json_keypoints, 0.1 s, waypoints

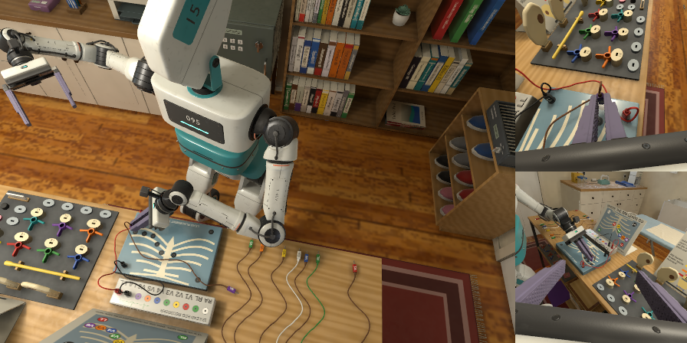R 309 -431 353, 42 79 -44, 88 -47 0, 128. L 429 -99 84, 44 -57 -70, -79 -61 0, 11. Base. Camera 639 459 1145, -48 -24 -84, -47 88 2
{"right": {"points": [258.9, -526.7, 405.3, 244.0, -396.8, 352.7, 374.7, -466.1, 352.4]}, "left": {"points": [376.2, -31.0, 167.6, 416.9, -108.6, 84.2, 441.2, -89.7, 84.1]}, "base": [0.0, 0.0, 0.000]}

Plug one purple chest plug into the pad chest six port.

{"right": {"points": [259.0, -526.1, 405.5, 244.1, -396.2, 352.8, 374.8, -465.6, 352.5]}, "left": {"points": [377.1, -29.9, 158.8, 422.0, -104.1, 75.3, 437.7, -91.8, 75.2]}, "base": [-0.3, 0.0, 0.000]}
